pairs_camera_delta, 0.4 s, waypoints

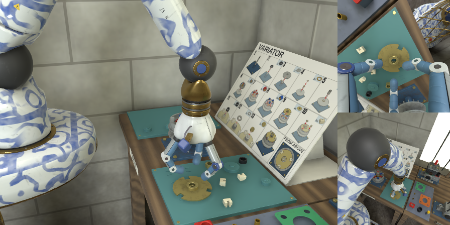R 56 134 715, 0 91 40, -67 -30 68, 46, tips 0 -34 137, 25 14 133, -26 15 133. Base. Camera 1265, 0 -92 -40

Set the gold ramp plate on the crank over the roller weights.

position x=+0 y=+17 z=+5 rotation rx=-0.5 ry=+2.3 rz=+0.5 grip=-4 thumb thumb_x=+0 thumb_y=+2 thumb_z=-2 index index_x=-2 index_y=-1 index_z=+0 middle middle_x=+2 middle_y=-2 middle_z=+0 | base forward=+0 left=+0 turn_left=+0.0
